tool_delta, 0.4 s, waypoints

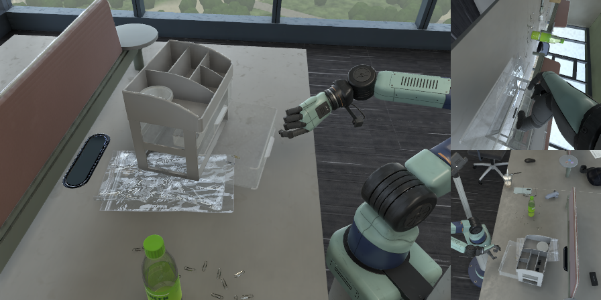R 161 659 849, -78 51 36, -42 0 -91, 35, tips 15 12 112, 15 81 113, 7 43 74, -10 41 66, -22 39 60. Camera 776, 0 66 75, 100 0 0

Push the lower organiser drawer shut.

R527495523499494499499i500500500m500500500r500500500l500500500
